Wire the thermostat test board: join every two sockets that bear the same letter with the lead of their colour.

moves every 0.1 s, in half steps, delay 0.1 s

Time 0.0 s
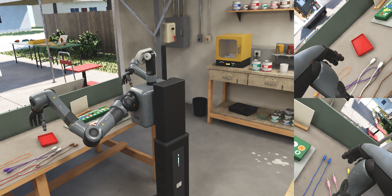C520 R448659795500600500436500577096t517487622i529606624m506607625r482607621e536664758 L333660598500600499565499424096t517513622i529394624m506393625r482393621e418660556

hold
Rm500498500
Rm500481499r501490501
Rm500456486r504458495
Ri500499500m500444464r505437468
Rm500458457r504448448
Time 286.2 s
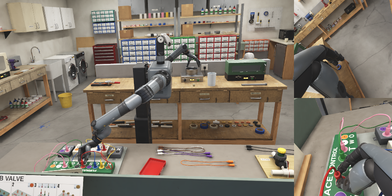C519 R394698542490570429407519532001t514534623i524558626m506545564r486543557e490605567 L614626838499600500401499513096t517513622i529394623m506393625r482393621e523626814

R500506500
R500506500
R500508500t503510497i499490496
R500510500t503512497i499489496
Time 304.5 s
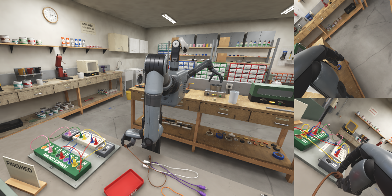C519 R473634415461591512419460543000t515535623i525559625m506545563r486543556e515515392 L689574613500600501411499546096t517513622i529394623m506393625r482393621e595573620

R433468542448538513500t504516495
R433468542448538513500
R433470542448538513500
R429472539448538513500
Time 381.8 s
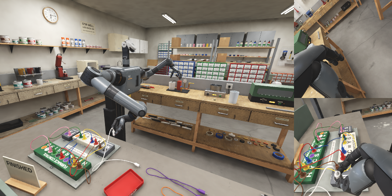C519 R454621429465569437423518562001t516534623i525559625m506545563r486543556e423536433 L587574666499600501411499546096t517513622i529394623m506393625r482393621e492573673

Rt501508498 B437500499
B436500499
B437500499
B441500500
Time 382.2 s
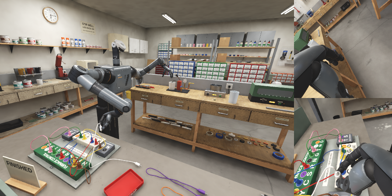C519 R429621442466569437424518562001t515534623i525559625m506545563r486543556e399536445 L563574678500600501411499546096t517513622i529394623m506393625r482393621e468573685

B448500500
B457500500
B467500500
B480500500
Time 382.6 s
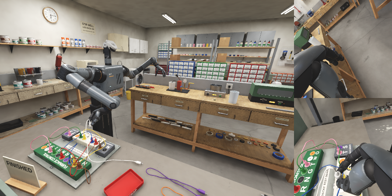C519 R408621453466569437424519562001t515534623i525559625m506545563r486543556e379536456 L542573689500600500411500546096t517513622i529394623m506393625r482393621e448573696

hold
hold
B500500500
R502502499
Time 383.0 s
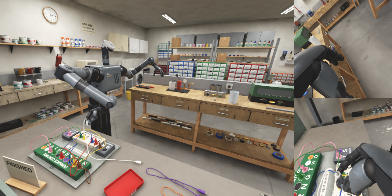C519 R404621455466570437424519562001t515534623i525559625m506545563r486543556e374536458 L538574691500600501411500546096t517513622i529394623m506393625r482393621e444573698

R498526501
R498560501
R503584497t503508498
R508590494t503510497i499490497
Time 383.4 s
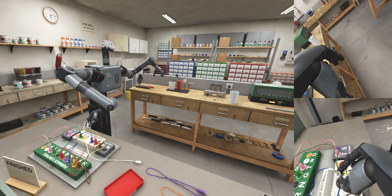C519 R404627455465569437424518562001t515534623i525559625m506545563r486543556e377539457 L537574691500600501411500546096t517513622i529394623m506393625r482393621e444573698

R506564495t503512496i499488496
R502526501500498500500t503514495i499486495
hold
Rt503507498i499489496
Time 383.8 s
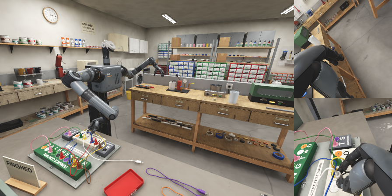C519 R405641454465569437423518562000t515535623i525558625m506545563r486543556e384545456 L538574691499600501411499546096t517513622i529394623m506393625r482393621e444573698

Rt503506499i499490497
R501500498
Ri499491497
R499500498i499491497
